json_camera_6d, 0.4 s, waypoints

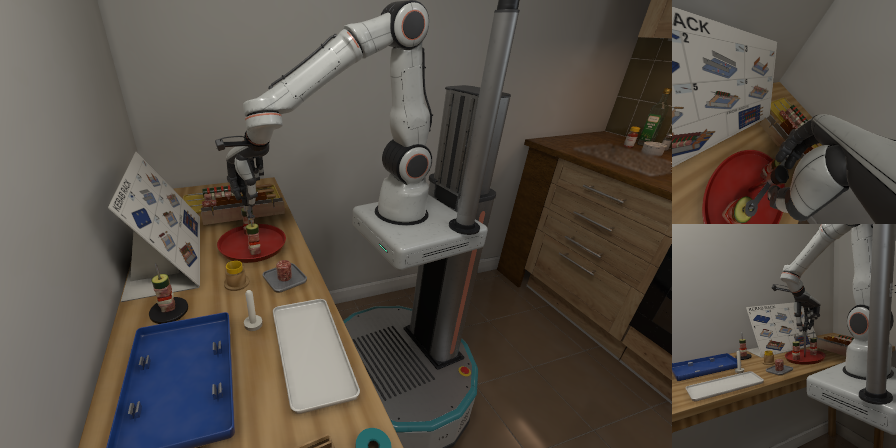R -268 -82 1093, 2 87 48, -60 -38 71, 41, tips 21 35 176, 33 98 178, 9 97 178, -14 57 94, -30 55 84. Base. Camera 1481, 0 -87 -48
{"arm": {"position": [-0.268, -0.082, 1.093], "rotation": [-0.802, 0.303, -0.515, -0.597, -0.378, 0.708], "gripper": 0.041, "thumb": [0.021, 0.035, 0.176], "index": [0.033, 0.098, 0.178], "middle": [0.009, 0.097, 0.178], "ring": [-0.014, 0.057, 0.094], "little": [-0.030, 0.055, 0.084]}, "base": [0.000, 0.000, 0.000]}

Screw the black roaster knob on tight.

{"arm": {"position": [-0.267, -0.083, 1.093], "rotation": [-0.384, 0.447, -0.807, -0.923, -0.183, 0.338], "gripper": 0.033, "thumb": [0.021, 0.036, 0.176], "index": [0.033, 0.098, 0.178], "middle": [0.009, 0.097, 0.178], "ring": [-0.014, 0.057, 0.094], "little": [-0.030, 0.055, 0.084]}, "base": [0.000, 0.000, 0.000]}
